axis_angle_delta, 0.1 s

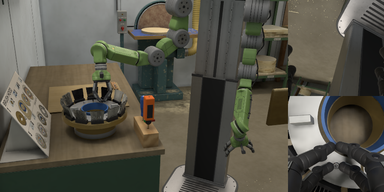R 479 -437 973, 27 20 -94, 59 -81 0, 0, tips 18 -8 146, 18 7 146, -18 11 147, -18 -11 147. L 88 215 643, -53 0 -85, 36 -90 -23, 126, tips 18 74 147, 18 -74 147, -18 -74 147, -18 74 147. Base. Camera 1703 363 1577, -84 -39 -37, -43 90 2

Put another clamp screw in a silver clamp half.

right position: 0.0 0.0 -0.1; rotation: 0.88 0.43 0.22 0.1; gripper: 1.6; thumb: 0.0 -0.9 0.1; index: 0.0 1.0 0.1; middle: 0.0 0.6 0.0; ring: 0.0 -0.6 0.0
left position: 0.0 0.0 0.0
base: 0.0 0.0 0.0
